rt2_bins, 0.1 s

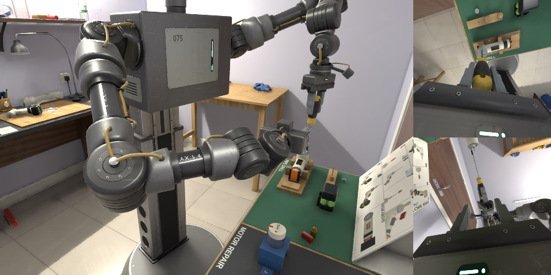R 442 95 1034, -21 98 -6, -98 -21 0, 54. L 407 301 1040, 1 0 -100, -21 -98 0, 32. Base. Camera 744 -547 1291, -65 65 -39, 70 71 1

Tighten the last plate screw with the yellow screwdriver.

0 128 128 128 128 128 128 129 128 128 128 128 128 173 203 128 128 128
